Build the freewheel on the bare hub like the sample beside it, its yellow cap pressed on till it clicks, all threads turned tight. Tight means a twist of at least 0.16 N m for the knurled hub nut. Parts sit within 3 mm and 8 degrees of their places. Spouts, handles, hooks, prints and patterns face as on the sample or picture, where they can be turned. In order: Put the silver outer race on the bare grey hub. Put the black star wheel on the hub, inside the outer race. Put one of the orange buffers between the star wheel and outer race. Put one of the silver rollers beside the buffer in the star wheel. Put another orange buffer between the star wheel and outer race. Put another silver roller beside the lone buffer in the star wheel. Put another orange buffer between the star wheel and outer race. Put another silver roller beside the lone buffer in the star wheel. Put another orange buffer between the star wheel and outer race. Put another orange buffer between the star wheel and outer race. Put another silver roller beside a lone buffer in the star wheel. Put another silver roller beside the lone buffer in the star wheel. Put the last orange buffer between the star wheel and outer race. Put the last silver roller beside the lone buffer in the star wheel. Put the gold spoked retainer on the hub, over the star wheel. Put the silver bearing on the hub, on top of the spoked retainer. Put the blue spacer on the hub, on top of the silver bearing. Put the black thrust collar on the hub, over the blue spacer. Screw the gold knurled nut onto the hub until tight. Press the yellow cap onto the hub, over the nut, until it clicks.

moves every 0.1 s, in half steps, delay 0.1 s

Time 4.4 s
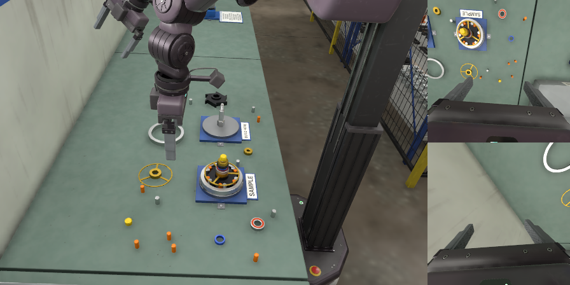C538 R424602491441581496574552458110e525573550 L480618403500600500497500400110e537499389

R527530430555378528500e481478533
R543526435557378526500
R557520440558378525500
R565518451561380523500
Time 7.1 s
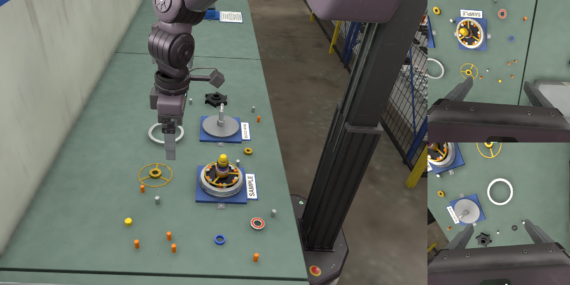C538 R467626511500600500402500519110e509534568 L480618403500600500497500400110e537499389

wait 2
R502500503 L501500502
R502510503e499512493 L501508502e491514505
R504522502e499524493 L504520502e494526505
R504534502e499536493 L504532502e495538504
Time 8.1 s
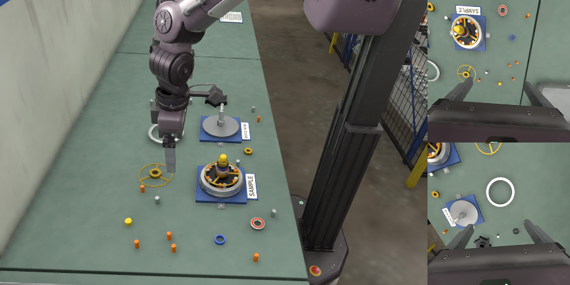C538 R467637511500600500402500519110e509544568 L480628403500600500497500400110e536508390

R502538503e499542493 L504536502e495544504
R502540503e499544493 L504540502e492546503
R502536503e499540493 L502536503e492542503
R502534503e499538493 L501534502e494538505
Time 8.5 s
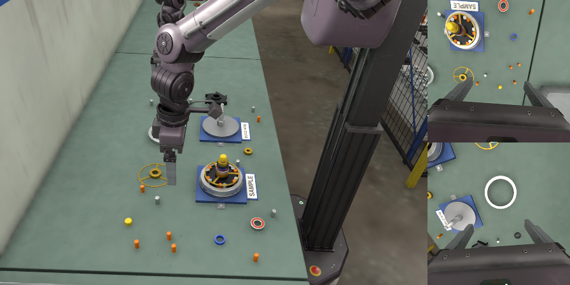C538 R467647511500600500402500520110e509555568 L480639403500600500497500400110e536520390

R504536502e499540493 L501536502e494540505
R504538502e499542493 L504538502e494542505
R501538502e499542493 L504536502e495542504
R501540502e499542493 L504538502e494544505
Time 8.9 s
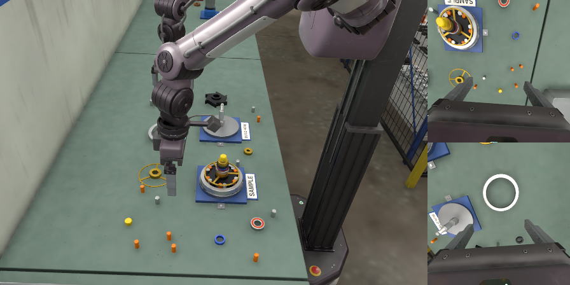C538 R467655511500600500402500519110e509564568 L480647403500600500497500400110e536528390

R502542503e499544493 L501540502e492546503
R504538502e499540493 L501536502e492542503
R504534502e499538493 L501532502e494538505
R504532502e498538494 L504532502e495538504
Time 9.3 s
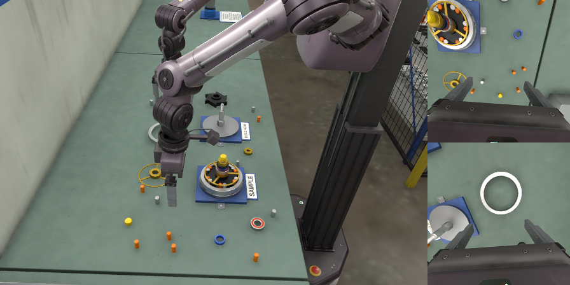C538 R467663511500600500402500520110e509571568 L480655403500600500497500400110e536535390

R502528503e499536496 L504528502e497538502
R501518502e499528496 L504518502e498530504
R501508502 L501506502
hold
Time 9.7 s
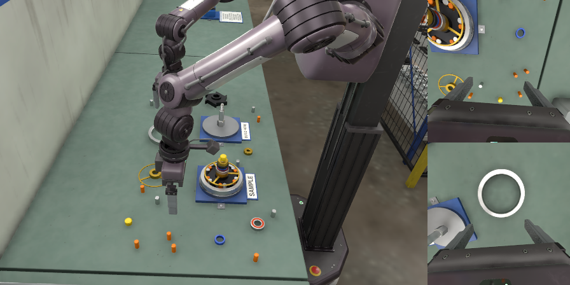C538 R467670511500600500402500519110e509578568 L480662403500600500497500400110e537542390

R504498502
hold
hold
R510504487490500503500e502502512 L522498493500516500460
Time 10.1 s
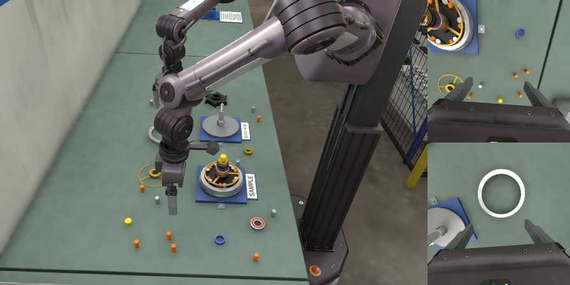C538 R467670511500600500402500520110e509578568 L480662403500600500497500400110e537542390

R518508471480500503500e507508528 L542498482500532500460
R524514463474500506500 L556498474500538500460
R525520457469500506460 L559496471500538500500
R525522454467500506460 L560498470500538500460
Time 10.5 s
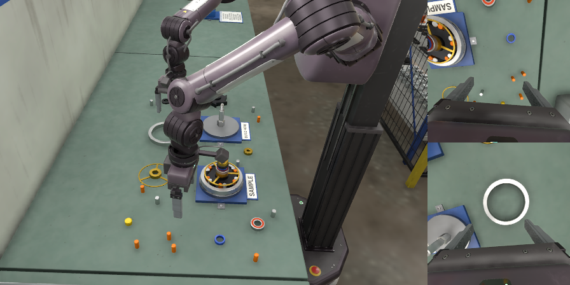C538 R471672504497599485402500519110e511582576 L488662399500600500474500403092e545540385

R524522456469500506460 L559498471500538500460
R518520465477500506500 L559498471498538501460
R516518475484500502460 L559498471498538501460e535484493
R511510488491500502460 L560500470499538498460e529482498
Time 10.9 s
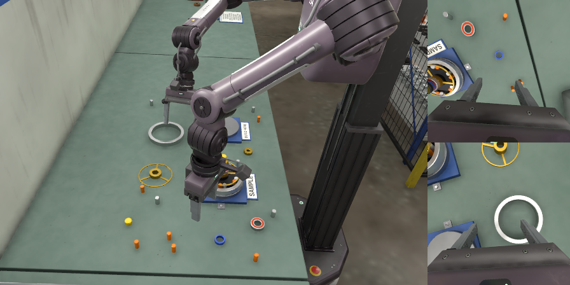C538 R475676496493594467402500519086e514587581 L499661393500600500451500413070e553539382

R506502498497500502460 L560500470499538498467e527478502
R501500502500500500460 L559502471500538500500e524478504
R501500502500500500460 L559504471500538500500e519478508
R501500502500500500469 L559510471500538500500
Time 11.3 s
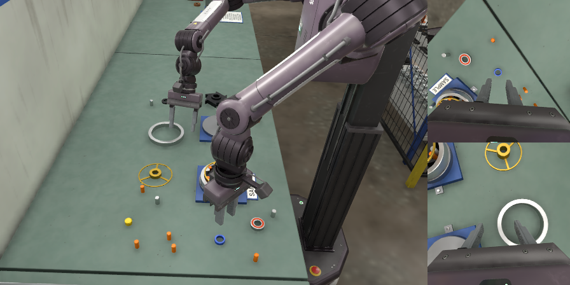C538 R476678494493593463402500520051e514589582 L513662385500600500425500434028e562532382

L557514472500538500500
L556522474500540500500
L551532477498540501500
L541542480498538501500
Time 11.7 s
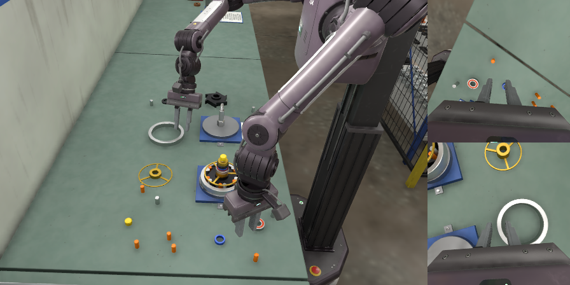C538 R476678494492593463402500520028e514589582 L525667378500600500409500459027e563531383

L532548485500536500500
L519548492500526500500
L509540498500516500500e483536485
R502498503 L504520502
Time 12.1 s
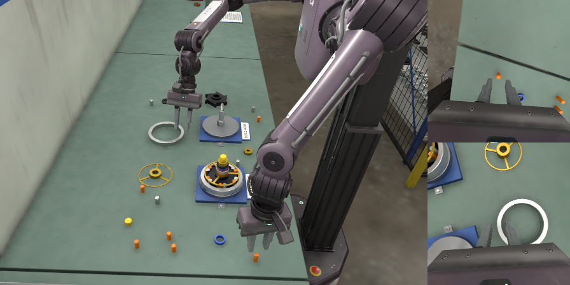C538 R476678494493593464402500520028e514589582 L531676376500600500402500479027e562536380

hold
L501498502498500501500
hold
hold
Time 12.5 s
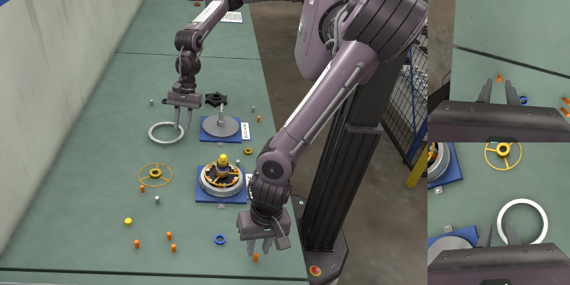C538 R476678494493593464402500520028e515589582 L531679375500600500402500483027e560539379

hold
hold
L502496503
R501498502 L504496505
hold
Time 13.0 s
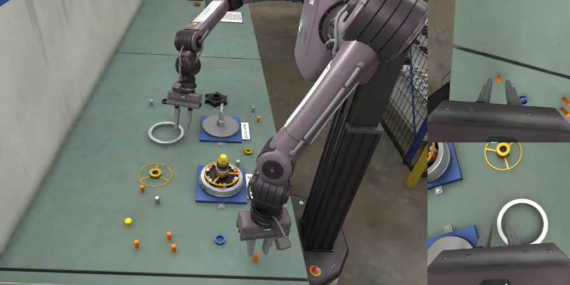C538 R476678494493593464402500520028e514589582 L531679376500600500402500482027e560538379

hold
hold
R501518502
R502536503
R502540503
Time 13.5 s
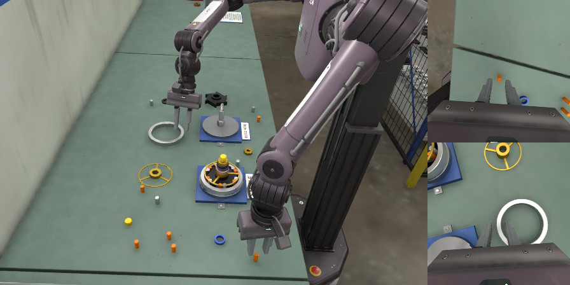C538 R476681494493593464402500520028e515591581 L531679376500600500402500482027e560538379

R501532502
R502520503
hold
hold
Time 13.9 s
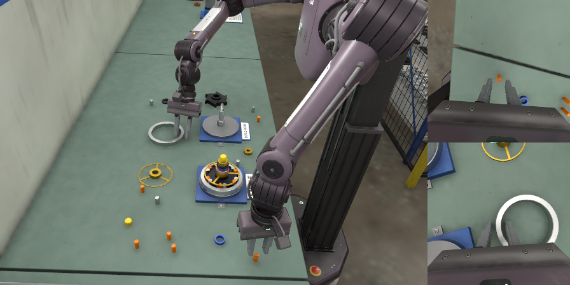C538 R476687494493593464402500519028e515593580 L531679376500600500402500482027e560538379

R503498500500500500472
hold
hold
hold
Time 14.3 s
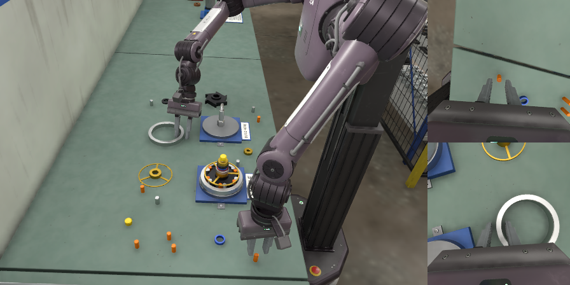C538 R476687494493593464402500520019e515593580 L531679376500600500402500482027e560538379

hold
hold
R501494502
R502472503
R505444503
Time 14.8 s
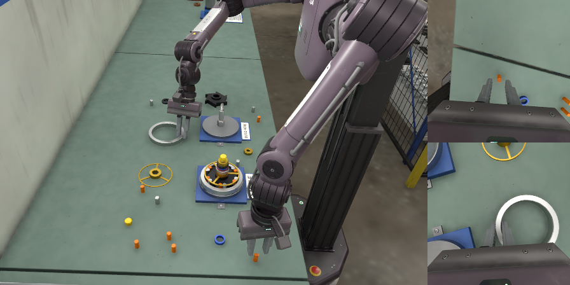C538 R476686494493593464402501519012e515592580 L531679376500600500402500482027e560538379

R515416503
R533402509
R550406514
R565418517
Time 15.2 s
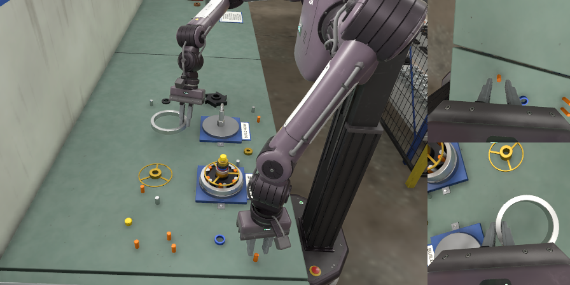C538 R479672495493593464402501520012e515586585 L531679376500600500402500482027e560538379

R577436520
R586448521
R591456522
R594460522
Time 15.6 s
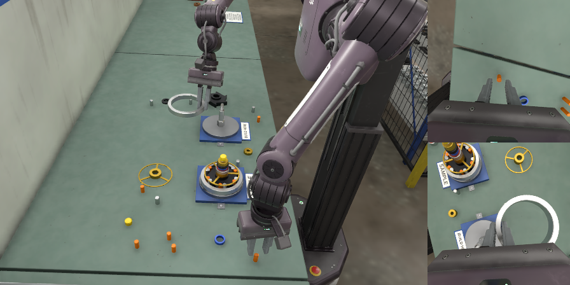C538 R495658499493593464402500520012e519581595 L531679376500600500402500482027e560538379

R597476523498498501500
R595498524
R577536520e519520518
R555568515e518536514
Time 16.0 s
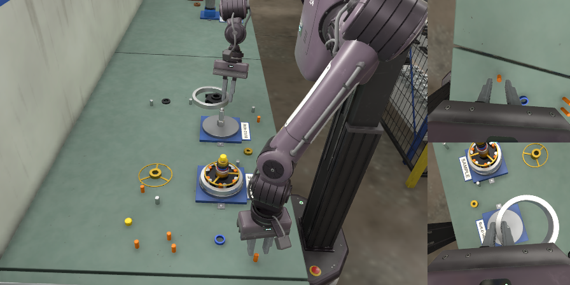C538 R516653504493593463402500519012e524581603 L531679376500600500402500482027e560539379

R533586509e518548504
R515588506e516546500 L501498502
R507572505e512536496
R502550503e509526498
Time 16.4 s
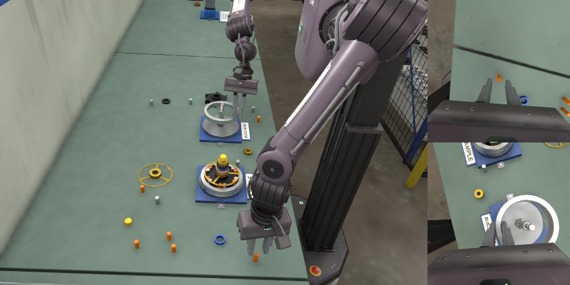C538 R524671506494593463402501519012e528590604 L531679376500600500402500482027e560539379

R502524503e503510498
hold
hold
hold
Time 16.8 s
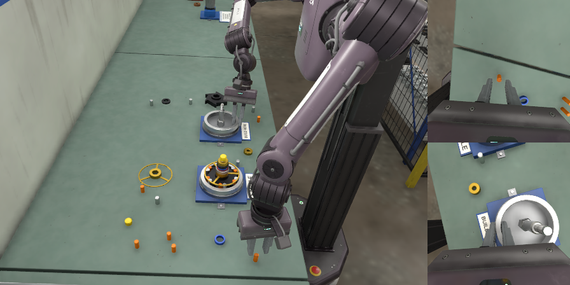C538 R524679506494593463402501519012e529593604 L531679376500600500402500482027e560539379

R500498500501500504500
R499500498
R502506499501500504500
R501510502
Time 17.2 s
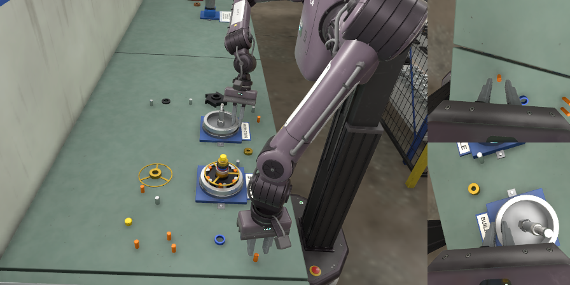C538 R523679505493593464402500519012e529594603 L531679376500600500402500482027e560539379

R502506503
hold
R501500502
hold
R501496502
hold
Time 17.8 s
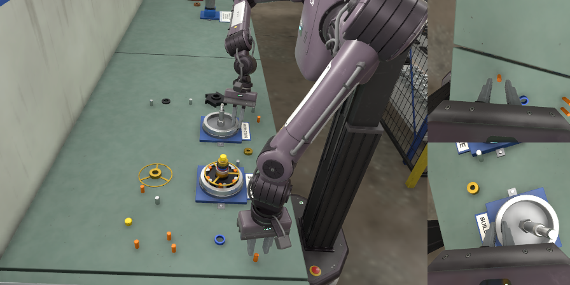C538 R524681505492593464402500519012e529595603 L531679376500600500402500482027e560539379

R501496502
hold
R501500502500500500512
hold
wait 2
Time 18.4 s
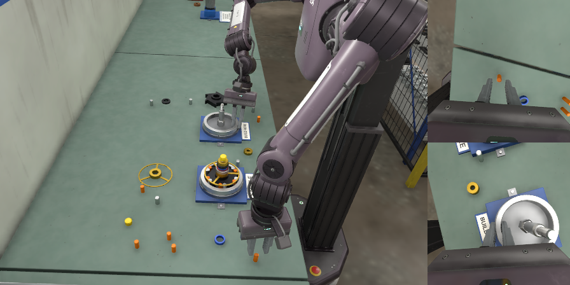C538 R524681505493593464402500519012e529595603 L531679376500600500402500482027e560539379

hold
hold
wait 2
R500498503
R497480510
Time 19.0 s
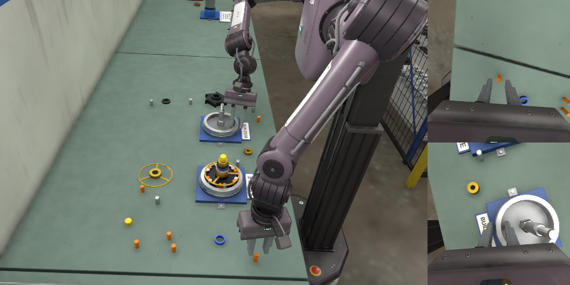C538 R524681505493593464402500519024e529595603 L531679376500600500402500482027e560539379

R493460523
R484462554507500499500
R475474584516500498533
R468490602520500497500
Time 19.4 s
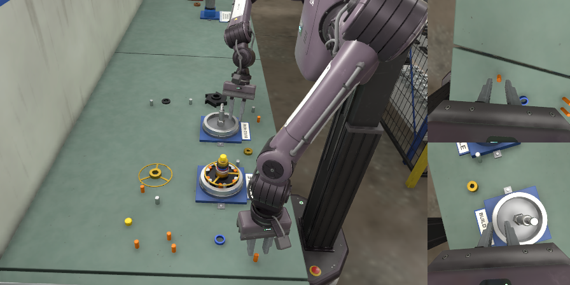C538 R521675511493594466402499519024e531590607 L531679376500600500402500482027e560539379

R465504607522500495500
R466512606522500495500
R466512606522500495500
R468512607522500495500e514476514
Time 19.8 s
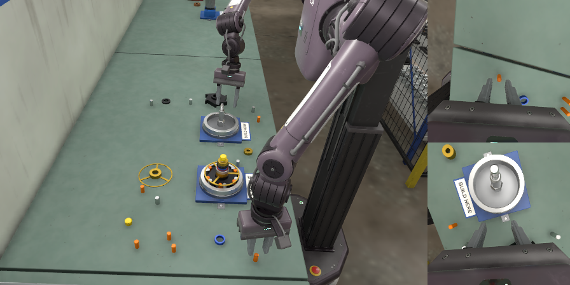C538 R514675534495598481402499519057e536583615 L531679376500600500402500482027e560539379

R467512603522500495500
R475512584519500495500
R483512562515500496500
R492508535
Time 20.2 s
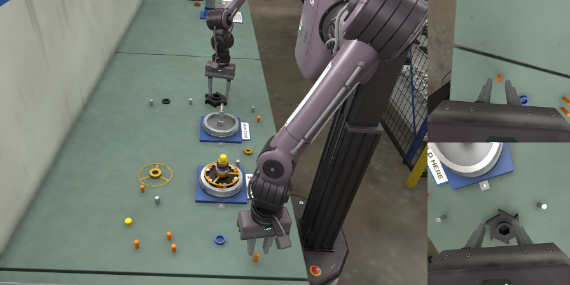C538 R507678556500600497402500519057e539579618 L531679376500600500402500482027e560539379

R499502511503500500500
R501500502
hold
hold
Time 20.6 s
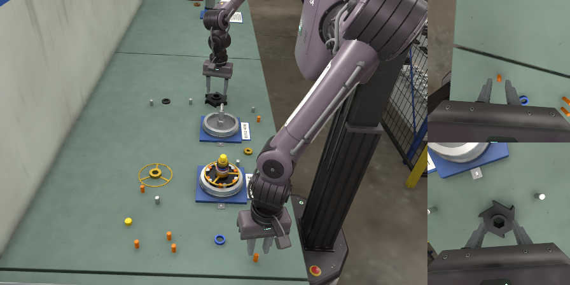C538 R506679559500600500402500519057e539579618 L531679376500600500402500482027e560539379

hold
R503508500
R503518500
R501520502
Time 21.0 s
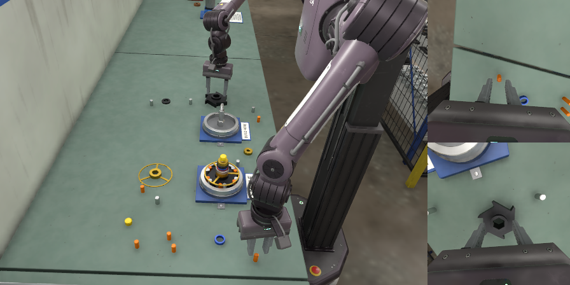C538 R506681559500600500402500519057e539580617 L531679376500600500402500482027e560539379

R501516502
R501508502
hold
hold
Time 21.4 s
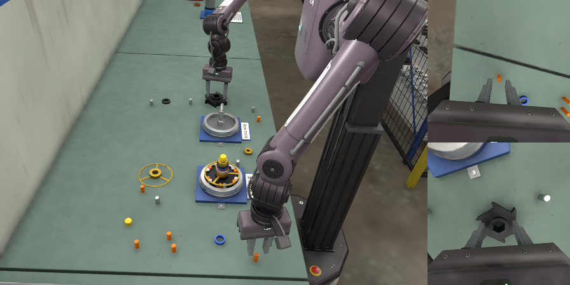C538 R506683559500600500402500519057e539581617 L531679376500600500402500482027e560539379

R503498500501500502460
R501498502501500502460
R501500502500500500460
R501500502
R503500500498500501460
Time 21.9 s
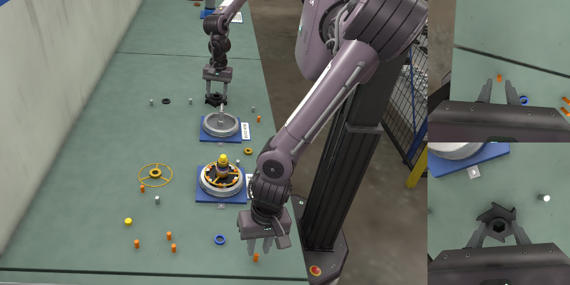C538 R506683559500600501402500519047e538581617 L531679376500600500402500482027e560539379

R503498500498500501490
R503484500500500500490
R502458499500500500490
R501428492498504501500
